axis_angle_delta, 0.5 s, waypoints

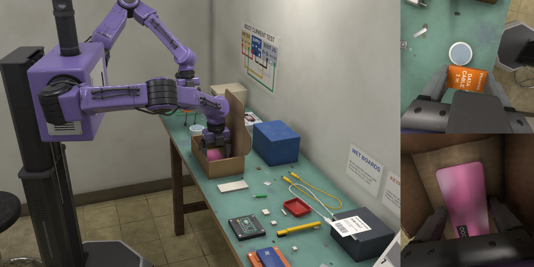R 535 -2 16, 0 0 -100, 96 27 0, 81. L 441 269 117, 7 -25 -97, -96 -27 0, 69. Base. Camera 444 -1313 779, 2 89 -45, 100 -3 -1

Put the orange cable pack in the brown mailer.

right position: 0.1 -0.3 4.2
left position: 1.3 -3.7 -0.1; gripper: 6.7
base: 0.0 0.0 0.0
